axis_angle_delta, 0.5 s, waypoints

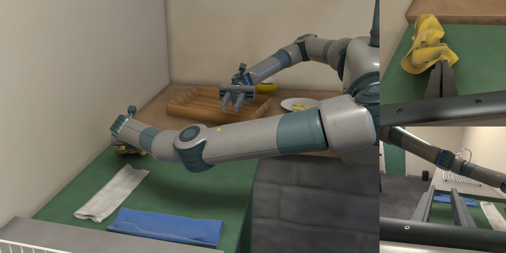R 475 -163 227, 0 100 -4, 100 0 0, 34. L 826 -143 51, 20 -74 -64, -97 -26 0, 2. Base. Camera 241 1066 694, 27 -88 -39, -96 -28 -4

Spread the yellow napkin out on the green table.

right position: 0.0 0.0 0.0
left position: -1.8 -0.6 9.8; rotation: 0.96 0.28 -0.06 5.2; gripper: 0.0
base: 0.0 0.0 0.0
